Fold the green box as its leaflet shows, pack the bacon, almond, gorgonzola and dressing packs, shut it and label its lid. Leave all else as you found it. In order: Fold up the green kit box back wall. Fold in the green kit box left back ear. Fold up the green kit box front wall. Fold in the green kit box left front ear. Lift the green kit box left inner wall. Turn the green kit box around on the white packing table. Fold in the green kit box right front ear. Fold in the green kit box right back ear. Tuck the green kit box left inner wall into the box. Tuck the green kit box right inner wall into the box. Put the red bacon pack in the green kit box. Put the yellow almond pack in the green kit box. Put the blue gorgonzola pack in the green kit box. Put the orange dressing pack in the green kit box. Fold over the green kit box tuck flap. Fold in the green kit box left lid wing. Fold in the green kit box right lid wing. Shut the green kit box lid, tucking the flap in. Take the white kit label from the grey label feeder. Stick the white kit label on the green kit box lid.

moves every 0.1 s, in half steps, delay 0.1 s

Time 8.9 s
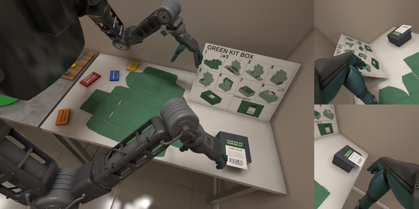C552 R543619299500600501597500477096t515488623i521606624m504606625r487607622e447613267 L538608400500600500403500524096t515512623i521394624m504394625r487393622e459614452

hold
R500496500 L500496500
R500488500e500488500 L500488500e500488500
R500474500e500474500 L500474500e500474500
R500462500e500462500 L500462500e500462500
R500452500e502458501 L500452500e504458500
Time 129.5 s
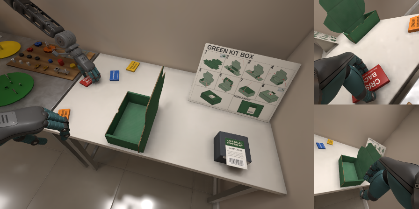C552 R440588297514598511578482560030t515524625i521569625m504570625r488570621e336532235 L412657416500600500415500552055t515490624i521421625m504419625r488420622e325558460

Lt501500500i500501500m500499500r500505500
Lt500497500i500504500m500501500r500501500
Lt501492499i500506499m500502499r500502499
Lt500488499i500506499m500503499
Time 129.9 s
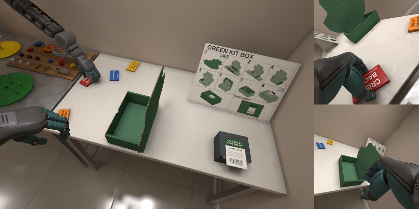C552 R440588297514598511578482560030t515524625i521569625m504570625r488570621e336532235 L412657416500600500415500552054t515490625i521422625m504421625r488422622e325558460

hold
Lt500487499i500508499m500504500
Lr500501500
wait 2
L499464497
L504428491500502500500
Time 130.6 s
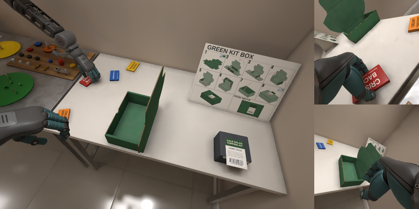C552 R440588297514598511578482560030t515524625i521569625m504570625r488570621e336532235 L412657416500600500415500552051t515489624i521423625m504422625r487422621e325558460

L532412467500508500500
L560420443500514500500
L586432418500518500500
L593444408500520500500
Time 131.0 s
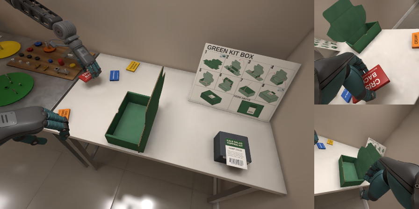C552 R440588297514598511578482560030t515524625i521569625m504570625r488570621e336532235 L420640408500600500418500558051t515489624i521423625m504422625r487422621e325558460

L597452405500522500500
L597458403500524500500
L600470402500524500500
L602482399498524499500e638542457
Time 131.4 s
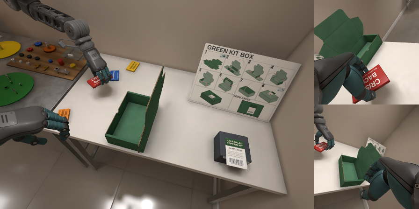C552 R440588297514598511578482560030t515524625i521569625m504570625r488570621e336532235 L440631388500600501429499570051t515489624i521423625m504422625r487422621e345571454

L602494399498524499500e646528459
L602500399498524499500e647514453
L602502399498524499500e651498453
L601500396498524499500e655480450
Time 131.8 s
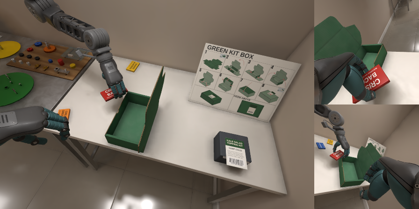C552 R440588297514598511578482560030t515524625i521569625m504570625r488570621e336532235 L461630367500600500442500582051t515489624i521423625m504422625r487422621e375578444

L603500397498524499500e663460452
L597502405498522499500e655444450
L564500443e597456466
L524500479498504499500e536480487
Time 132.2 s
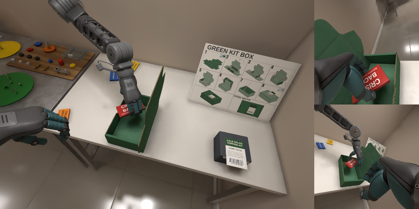C552 R440588297514598511578482560030t515524625i521569625m504570625r488570621e336532235 L481631347500600501456499590051t515489624i521423625m504422625r487422621e407570434

L496504498
hold
hold
hold
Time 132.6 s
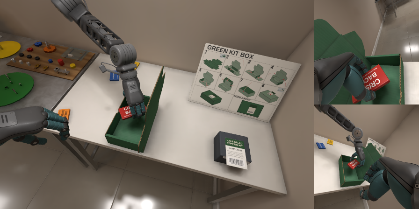C552 R440588297514598511578482560030t515524625i521569625m504570625r488570621e336532235 L482631346500600500457500590051t515489624i521423625m504422625r487422621e412568432

L502500501
hold
hold
hold
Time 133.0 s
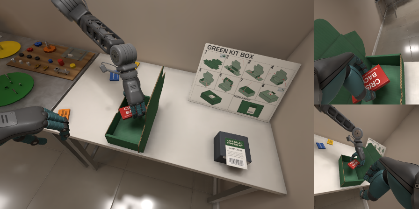C552 R440588297514598511578482560030t515524625i521569625m504570625r488570621e336532235 L482631346500600500457500590051t515489624i521423625m504422625r487422621e412568432

hold
L500544500
L502586501
L499606502
L500594500
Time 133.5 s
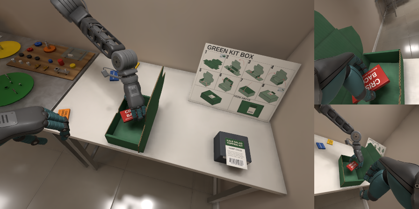C552 R440588297514598511578482560030t515524625i521569625m504570625r488570621e336532235 L482639346500600500457500590051t515489624i521423625m504422625r487422621e412568429

L500576500
L500552500
L500526500
Lt500490500i500505500
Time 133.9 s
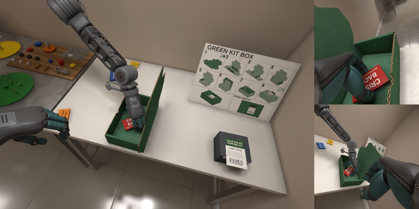C552 R440588297514598511578482560030t515524625i521569625m504570625r488570621e336532235 L482655346500600500457500590051t515489624i521423625m504422625r487422621e413567421

L502500501t500497500i500502500m500501500r500501500
Lt500501500i500499500m500499500r500499500
L500500500t500503500i500497500m500497500r500496500
Lt500505500i500495500m500495500r500494500
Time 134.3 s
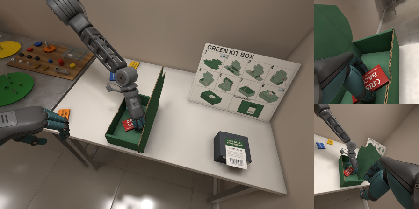C552 R440588297514598511578482560030t515524625i521569625m504570625r488570621e336532235 L483657347500600500457500590053t515490625i521422625m504422625r487422622e414566420

Lt500507500i500491500m500491500r500491500
Lt500503500
hold
Lt500498500
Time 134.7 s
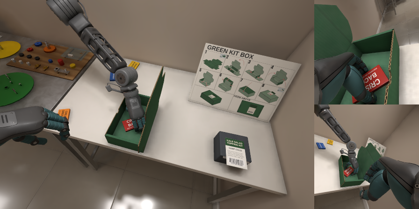C552 R440588297514598511578482560030t515524625i521569625m504570625r488570621e336532235 L482657347500600500457500590067t515496625i521414625m504414625r487413622e413566420

hold
hold
L500448500
L500396500t500506500i500494500m500494500r500493500
L503368504t500509500i500491500m500491500r500491500
